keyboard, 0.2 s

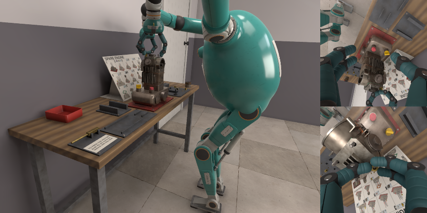R -74 87 1161, 0 100 0, -91 0 -42, 3, tips 0 -11 130, 12 3 128, -12 13 132. L -31 60 930, 0 97 26, -100 0 0, 63, tips 0 41 145, 12 -39 147, -12 -39 147. Base. Camera 1063, 1 33 94, 100 -4 0

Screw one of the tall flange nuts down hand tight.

R> a2 s1 e26 x3
